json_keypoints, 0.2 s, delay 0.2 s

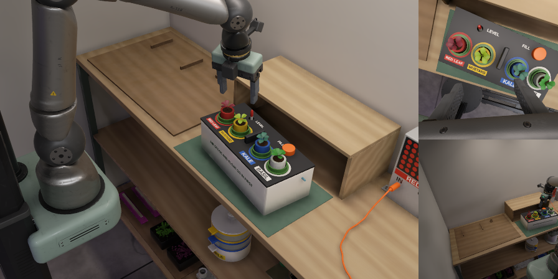R 448 -155 260, 15 6 -99, 38 -93 0, 75. Base. Camera -201 -912 921, 46 62 -63, 80 -59 0
{"arm": {"points": [430.7, -162.6, 378.8, 430.7, -111.5, 260.3, 466.3, -199.4, 260.4]}, "base": [0.0, 0.0, 0.000]}

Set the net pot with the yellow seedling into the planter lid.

{"arm": {"points": [422.3, -168.6, 393.6, 424.2, -118.5, 274.8, 451.9, -209.1, 274.7]}, "base": [0.0, -0.2, 0.000]}
